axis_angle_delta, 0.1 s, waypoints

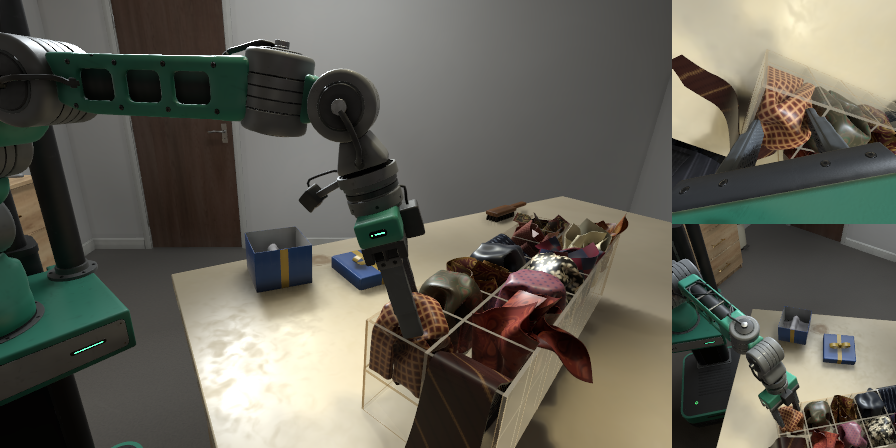R 632 379 1063, 28 18 -94, -55 84 0, 60. Camera 829 21 1321, -63 69 -34, 73 68 1

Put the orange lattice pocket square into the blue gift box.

position: 0.0 0.1 -0.1; rotation: 0.28 0.76 -0.59 0.5; gripper: 3.0
